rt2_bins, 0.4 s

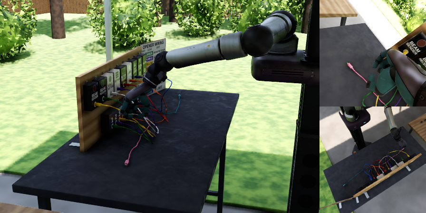R 544 336 150, -3 7 -100, 90 44 0, 8, tips 17 31 106, 18 64 107, 6 43 74, -10 40 66, -21 39 59. Base. Camera 82 1642 645, 26 -92 -31, -96 -27 0

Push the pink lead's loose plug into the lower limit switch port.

0 132 167 83 159 143 88 234 128 128 128 128 128 128 128 128 128 128 128 128 128 128 128 128 128 128
